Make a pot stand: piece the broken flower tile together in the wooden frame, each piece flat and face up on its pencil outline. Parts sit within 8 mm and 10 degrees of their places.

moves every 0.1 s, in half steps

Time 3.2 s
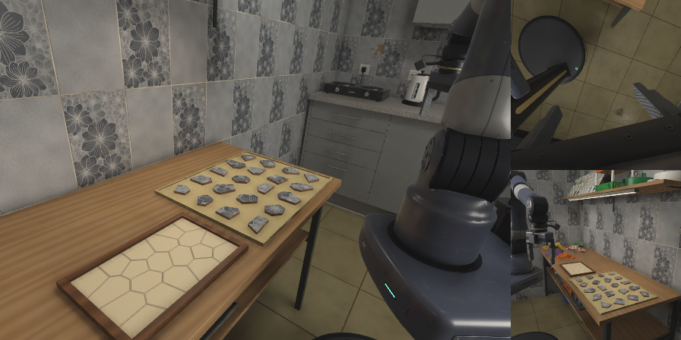C524 R632545456499600500497500600110e600454385

hold
B502496496
B506484485
R496500502 B510469471
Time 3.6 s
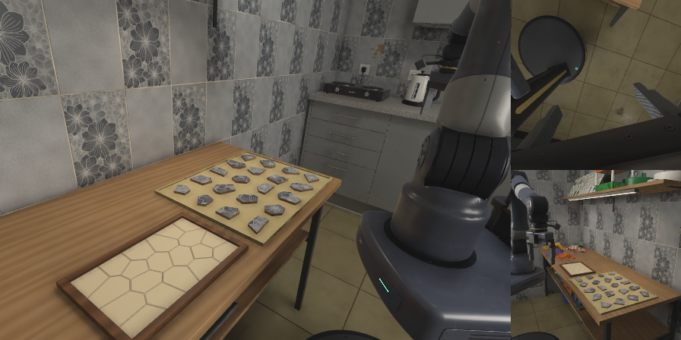C524 R633545459499600500500500600110e599454388

B514457460
B516450453
B516449452
B515454456
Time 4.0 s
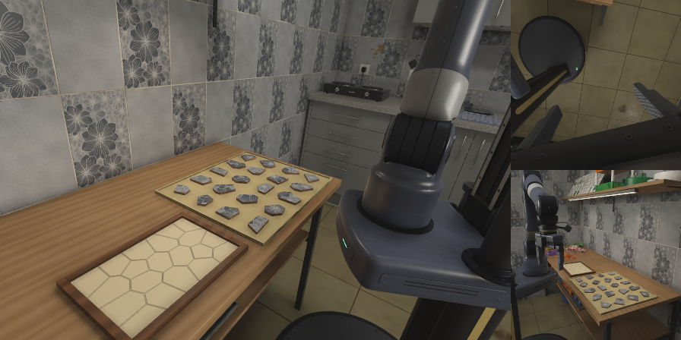C524 R639545477499600500514500599110e595454409

B512463465
B508476477
hold
hold
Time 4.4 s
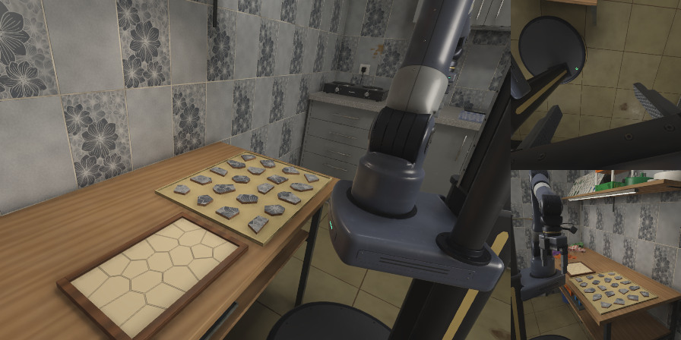C524 R642545483499600500520501598110e595454421

R497498497 B500500500
R485500505500496500500
R469500510500490500500
R448498511500486500500
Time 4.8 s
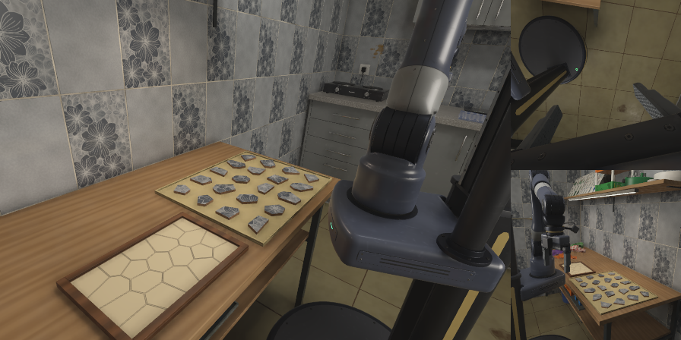C524 R638545484499600500515500599110e593454421

R428498516500484500462
R409500522500484500500
R398500523500486500500
R392498523500486500500
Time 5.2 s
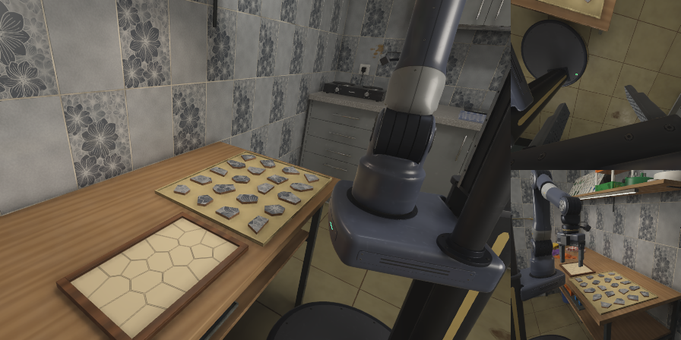C524 R618545489500600499504501600081e588453418

R391498526501484502500
R394498527501484502500
R393500525501486502500
R393504525501486502500
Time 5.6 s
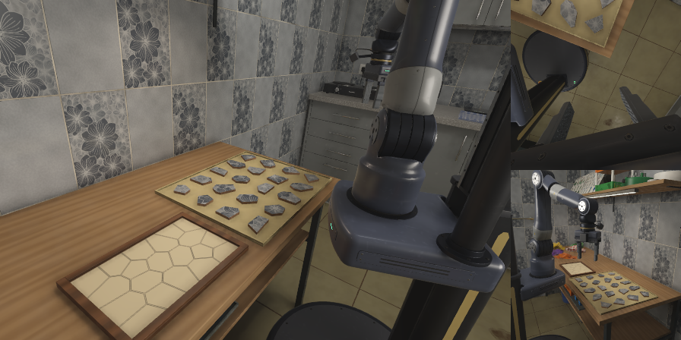C524 R595545494500600499492501600072e583452417

R394512524501484502500
R401530524501484502500
R407548523501486502500
R419568520501486502500
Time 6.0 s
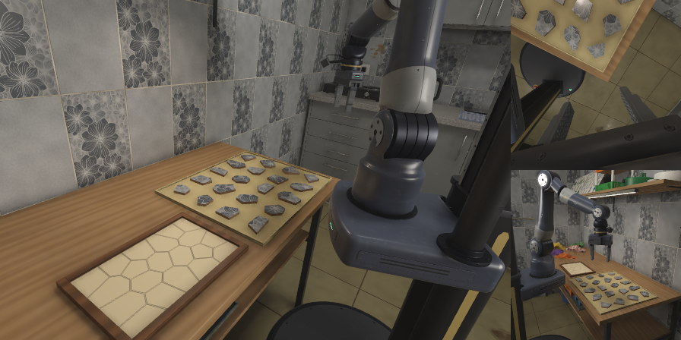C524 R574553499499600500481500598072e580454423

R432582516501484502500
R446594512500484500500
R457600511500484500500
R468604508501486502500
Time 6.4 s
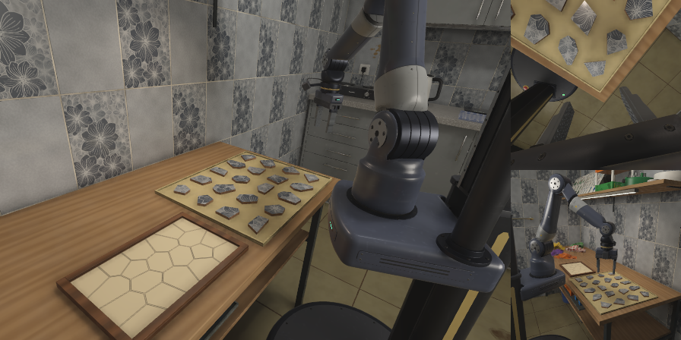C524 R563574502500600499469501595072e575458437

R477606506501486502500
R482606504501484502500
R486606502500484500500
R492598502500484500500
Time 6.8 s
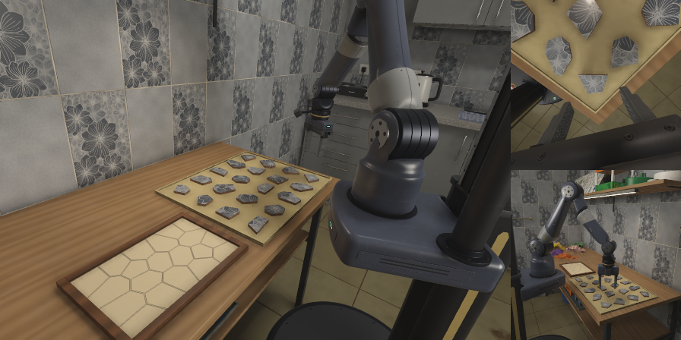C524 R560594503499600499460501592072e570467453

R494584501501484502500
R496564500503486501500
R499544498502486499500
R501524497
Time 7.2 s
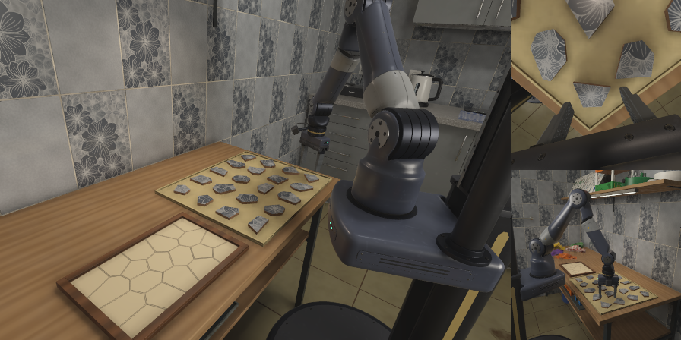C524 R559610502499600499449500586072e567476463

R500506500
hold
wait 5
R501498497
hold
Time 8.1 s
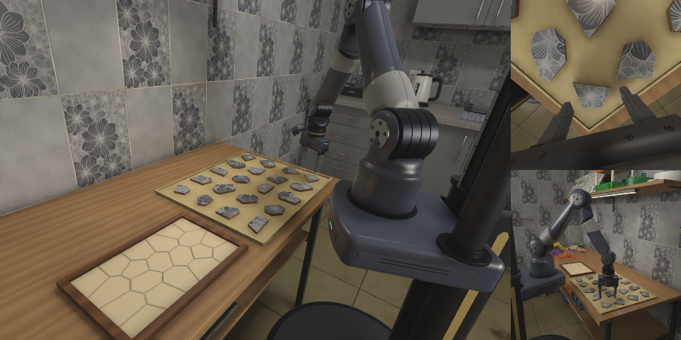C524 R559610502499600500449500586072e567476464

hold
hold
R504512500
R509528500
R509540500498500501500
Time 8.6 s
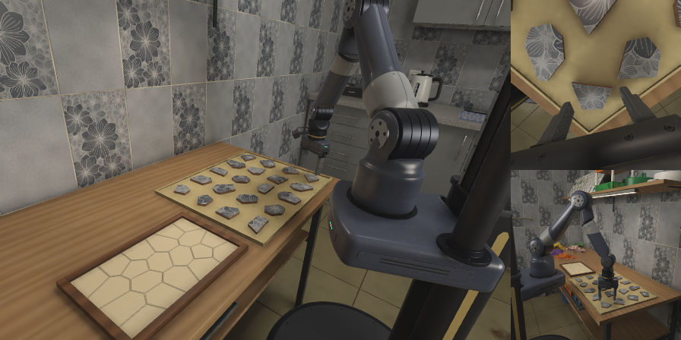C524 R560614503499600499449500586072e567478466

R504540498
R502532499
R502518499
hold
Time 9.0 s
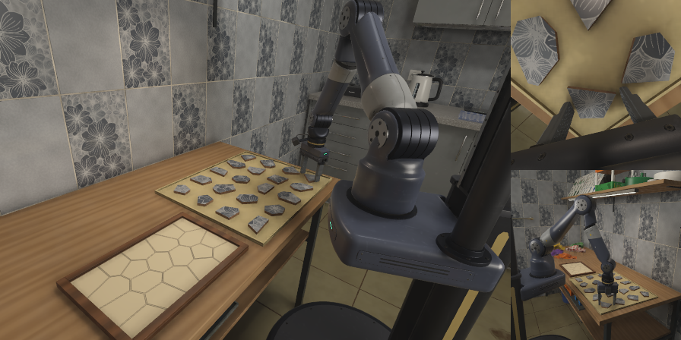C524 R560620503499600499449501586072e567483471

R499500498
R499500498500500500485
hold
hold
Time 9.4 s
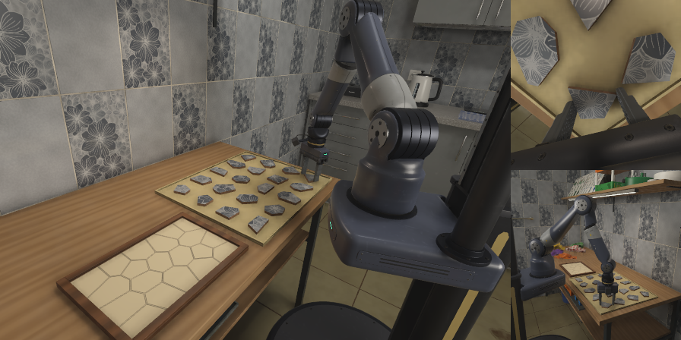C524 R560620503499600499449501586062e567483471

hold
hold
R499498498502500499493
R499498498502500499504
R502500499500500500500
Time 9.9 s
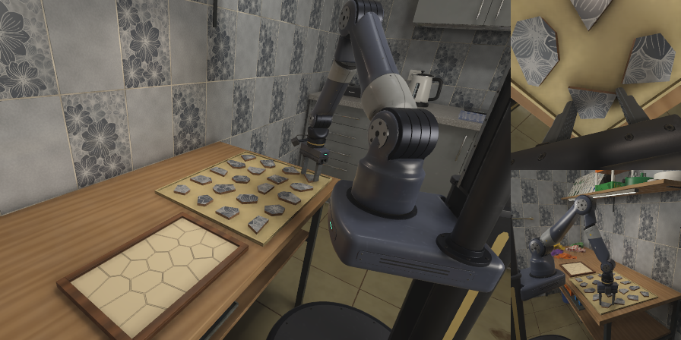C524 R560620502499600499449500586061e567483471

hold
hold
hold
R496486495500504500500
R493470490500510500500
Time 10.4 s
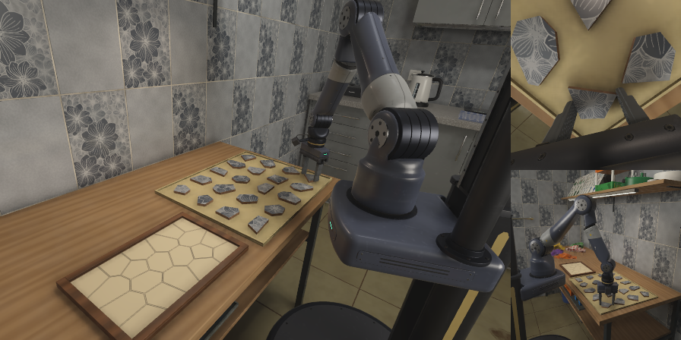C524 R560619502499600499450501587061e567482470

R481460473500522500500
R467458458500532500500
R457464445500538500500
R455476439500538500500
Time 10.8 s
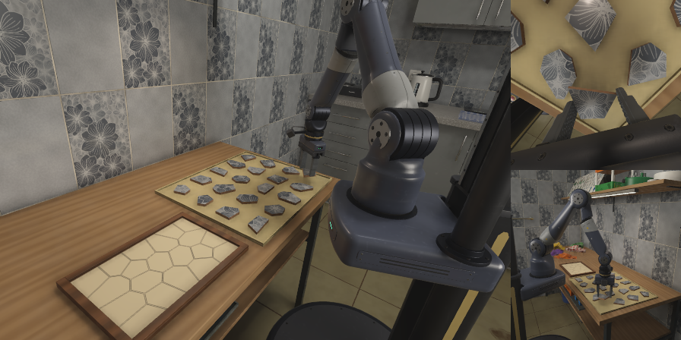C524 R554611494499600499470500595061e564475461

R452484438500536500500
R452490438498536501500
R452494438498538501500
R452496438498538501500
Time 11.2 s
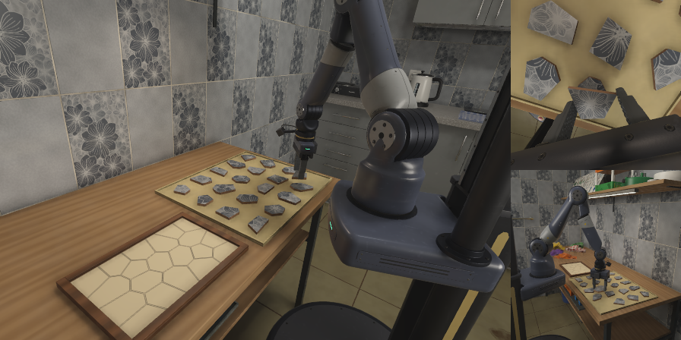C524 R544609481500600499498501600061e557471454

R451496437500536500500
R451498437500538500500
R451500437498538501500
R452500438498536501500
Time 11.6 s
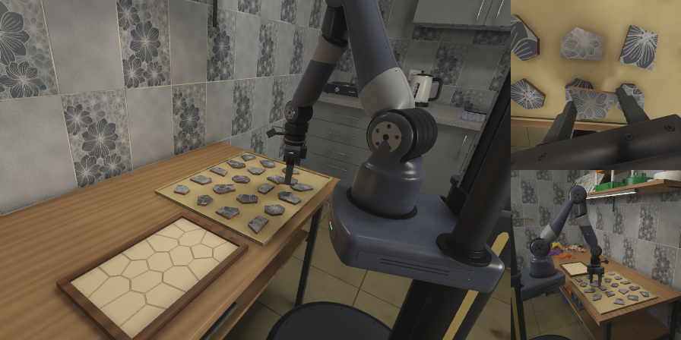C524 R533608468500600499525501597061e548469446

R452498438498536501500
R453498436500538500500
R453498436500538500500
R452500438499538503500
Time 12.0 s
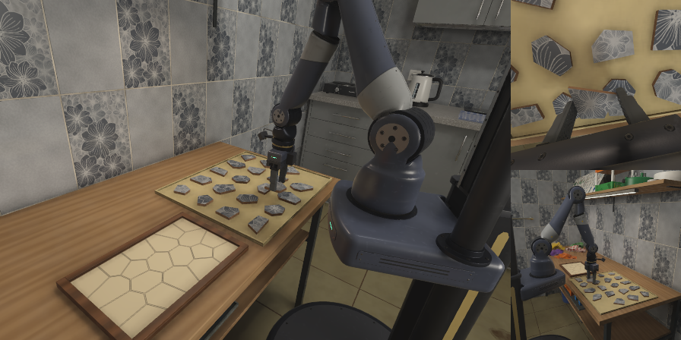C524 R522608454501600500551500586061e541468438

R453500440499538503500
R454498438498536501500
R451498437498536501500
R452498438498538501500
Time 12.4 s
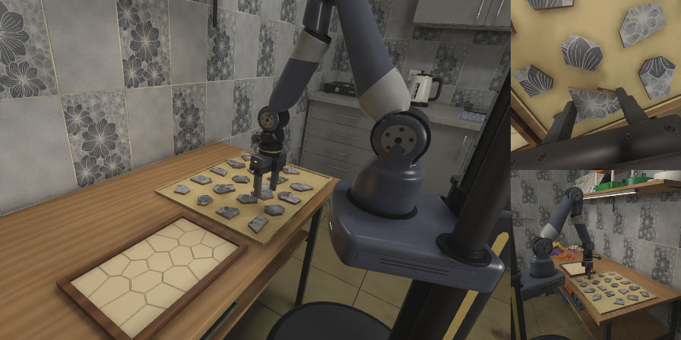C524 R512608440500600500573500569061e534468428

R452500438500538500500
R453498440500536500500
R454498438498538501500
R454498438498538501500
